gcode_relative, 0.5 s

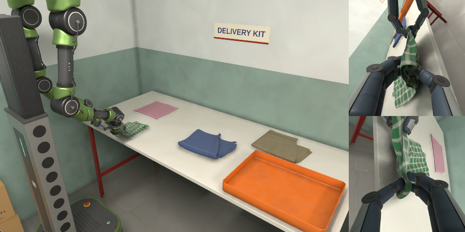R 387 -90 869, 67 48 -57, 64 0 76, 0, tips 0 -11 145, 12 6 145, -12 4 146. L 388 24 869, 42 -88 -21, -45 0 -89, 0, tips 0 10 146, 12 -8 148, -12 -7 147. Base. Camera -529 -1392 1704, 67 61 -43, 67 -75 -2

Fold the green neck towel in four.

T1 G91 G1 X29.7 Y-0.6 Z32.7
T2 G91 G1 X28.9 Y-1.6 Z33.2 A0.2 B-7.8 C0.0 S0.0
